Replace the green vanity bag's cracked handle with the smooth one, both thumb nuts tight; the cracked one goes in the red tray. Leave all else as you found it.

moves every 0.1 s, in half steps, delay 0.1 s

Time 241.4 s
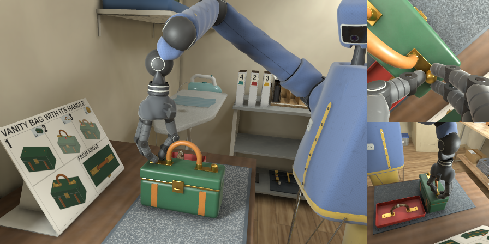C516 R484584460500600500410500455007t500485676i515513677m485516678e528473558

Rt500498500i500502500m500502500
Rt500497500i500503500m500503500
R501498499t500496500i500504500m500503500
hold
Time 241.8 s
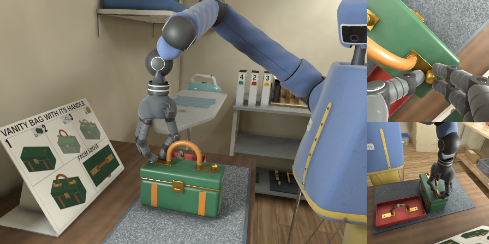C516 R484583459500600500409500458013t500482676i515516677m485519678e528473558

R501498499500496500500
R501498499500470500500t500499500e507488493
R500498500500440500500t500499500i500502501
R501498499501420501500t500499500
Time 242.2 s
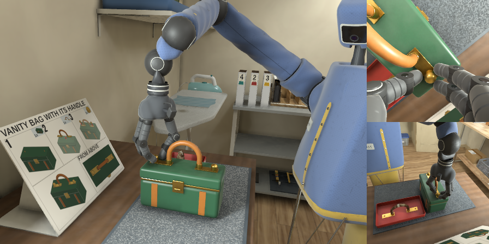C516 R484584460500600500418500443018t500480676i515519677m485521678e528472558

R500498500500408503500t500499500e520470486
R500498500500404500500t500499500i500501500
R499496499500402500500t500501500i500498500m500498500e524470482
R499500499499410501500t500505500i500495500m500494500
